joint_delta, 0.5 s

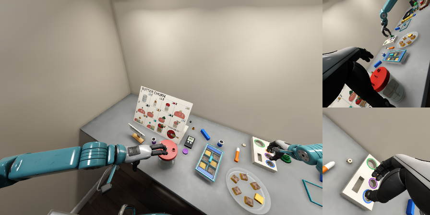R joints 16 60 -23 79 41 -47 37, 465 -548 103, 0 0 -100, 90 -43 0, 37, tips 15 21 124, 23 73 125, 6 73 126. L joints 33 61 -66 140 33 -36 22, 299 80 213, 17 -29 -94, -46 82 -34, 96, tips 16 25 116, 21 -119 116, 4 -119 117. Torso joints 493. Base. Head 8 40. Camera 105 11 679, 76 10 -65, 13 -99 0

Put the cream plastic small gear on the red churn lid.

R499500501502499500502501t500499500i500500500m500501500 L501501500499502502499500t499500500i500499499m499501500 B498445611
